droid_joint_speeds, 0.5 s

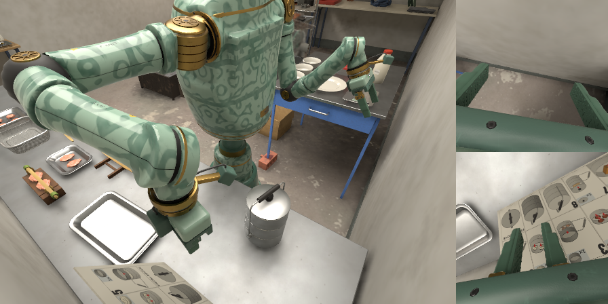R joints 82 103 -84 111 -121 102 -99, 285 -537 299, -1 1 -100, 97 -24 -1, 26. L joints 16 2 -7 130 52 -140 60, 449 214 269, 57 1 -82, 0 -100 -1, 110. Torso joints 445. Base. Camera 481 -663 699, -46 60 -66, 81 59 -2

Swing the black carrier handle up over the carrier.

done
